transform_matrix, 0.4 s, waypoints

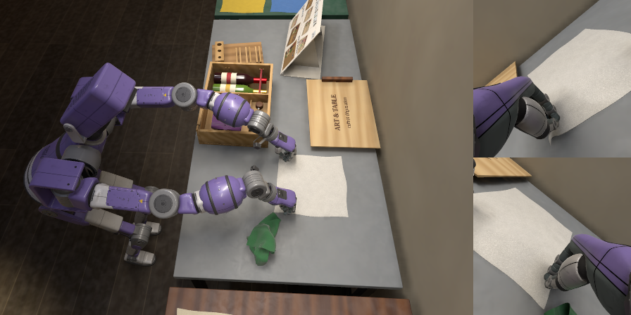R 785 -104 26, 2 0 -100, 100 9 2, 0, tips 14 44 125, 21 53 126, 4 50 125, -13 51 122. L 785 118 14, 2 0 -100, -100 7 -1, 0, tips 16 -47 121, 22 -54 124, 4 -55 125, -12 -51 122. Base. Camera 714 -688 1202, -9 56 -83, 100 9 -4
right matrix: -0.090 0.996 0.022 0.785 0.996 0.090 0.000 -0.104 -0.002 0.022 -1.000 0.026; gripper: 0.000; thumb: 0.014 0.044 0.125; index: 0.021 0.053 0.126; middle: 0.004 0.050 0.125; ring: -0.013 0.051 0.122
left matrix: -0.066 -0.998 0.015 0.785 -0.998 0.066 0.004 0.118 -0.005 -0.015 -1.000 0.014; gripper: 0.000; thumb: 0.016 -0.047 0.121; index: 0.022 -0.054 0.124; middle: 0.004 -0.055 0.125; ring: -0.012 -0.051 0.122
base: 0.000 0.000 0.000

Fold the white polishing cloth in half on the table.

right matrix: -0.068 0.998 0.014 0.788 0.998 0.068 0.002 -0.096 0.001 0.014 -1.000 0.025; gripper: 0.039; thumb: 0.015 0.018 0.124; index: 0.021 0.075 0.125; middle: 0.004 0.076 0.125; ring: -0.012 0.076 0.122
left matrix: -0.066 -0.998 0.014 0.785 -0.998 0.066 0.003 0.118 -0.004 -0.014 -1.000 0.013; thumb: 0.017 -0.058 0.116; index: 0.021 -0.045 0.120; middle: 0.004 -0.051 0.122
